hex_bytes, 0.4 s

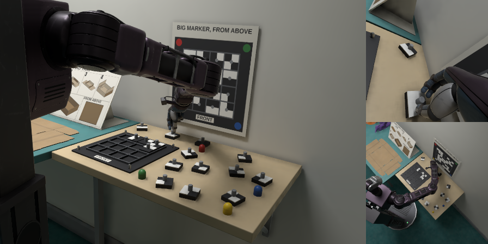R -17 367 1147, 1 100 0, -30 0 96, 20, tips 13 23 105, 20 56 105, 5 56 105, -8 34 55, -18 33 50. Base. Camera 404, 2 28 96, 100 -6 0

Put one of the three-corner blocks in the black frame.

7FC7FE83F80180781BCDB8017F48068007D78008007E980C7F37FD8037FF800815800800800
